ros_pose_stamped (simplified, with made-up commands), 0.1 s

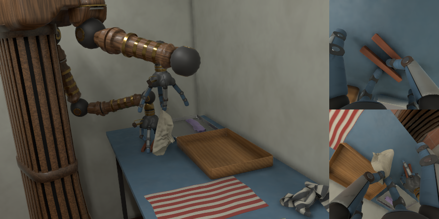R 407 -275 304, 0 1 -100, 42 91 1, 0, tips 0 -9 180, 119 0 176, 0 11 180, -119 0 176. L 495 -27 20, 0 0 -100, -67 74 0, 24, tips 0 22 178, 131 0 168, 0 -22 178, -135 0 167. Base. Camera -579 -1548 725, 59 76 -26, 77 -63 -8
right_pose: {position: {x: 0.4071, y: -0.2752, z: 0.3036}, orientation: {x: -0.213, y: -0.977, z: -0.004, w: 0.003}}
right_gripper: {position: 0.0000}
right_thumb: {thumb_x: 0.0000, thumb_y: -0.0088, thumb_z: 0.1804}
right_index: {index_x: 0.1191, index_y: -0.0001, index_z: 0.1755}
right_middle: {middle_x: 0.0000, middle_y: 0.0107, middle_z: 0.1802}
right_ring: {ring_x: -0.1188, ring_y: 0.0000, ring_z: 0.1761}
left_pose: {position: {x: 0.4952, y: -0.0274, z: 0.0200}, orientation: {x: -0.358, y: 0.934, z: 0.000, w: 0.001}}
left_gripper: {position: 0.0238}
left_thumb: {thumb_x: 0.0000, thumb_y: 0.0216, thumb_z: 0.1780}
left_index: {index_x: 0.1314, index_y: 0.0000, index_z: 0.1683}
left_middle: {middle_x: -0.0002, middle_y: -0.0218, middle_z: 0.1782}
left_ring: {ring_x: -0.1347, ring_y: -0.0003, ring_z: 0.1669}
base: {forward: 0.0000, left: 0.0000, turn_left: 0.000}

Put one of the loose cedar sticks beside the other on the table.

right_pose: {position: {x: 0.4072, y: -0.2754, z: 0.3036}, orientation: {x: -0.213, y: -0.977, z: -0.004, w: 0.003}}
right_thumb: {thumb_x: 0.0000, thumb_y: 0.0001, thumb_z: 0.1755}
right_index: {index_x: 0.1190, index_y: -0.0001, index_z: 0.1756}
right_middle: {middle_x: 0.0001, middle_y: -0.0019, middle_z: 0.1734}
right_ring: {ring_x: -0.1181, ring_y: 0.0000, ring_z: 0.1762}
left_pose: {position: {x: 0.4954, y: -0.0272, z: 0.0199}, orientation: {x: -0.358, y: 0.934, z: 0.000, w: 0.001}}
left_gripper: {position: 0.0246}
left_thumb: {thumb_x: 0.0000, thumb_y: 0.0221, thumb_z: 0.1785}
left_index: {index_x: 0.1427, index_y: 0.0000, index_z: 0.1604}
left_middle: {middle_x: -0.0002, middle_y: -0.0218, middle_z: 0.1783}
left_ring: {ring_x: -0.1444, ring_y: -0.0003, ring_z: 0.1591}
base: {forward: -0.0003, left: -0.0001, turn_left: 0.001}
